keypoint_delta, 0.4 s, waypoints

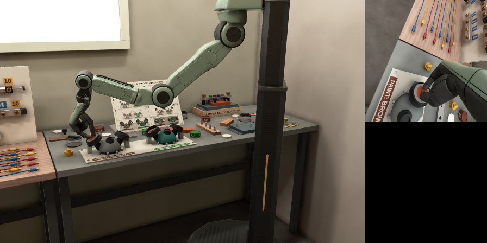R -425 477 1458, 45 87 22, -89 46 1, 0, tips 19 43 149, 22 71 150, 8 53 79, -13 50 70. Base. Camera 568, 0 27 96, 100 0 0

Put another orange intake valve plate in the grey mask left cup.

R506511503t501506498i501495499m500500500r500500500 B500500500
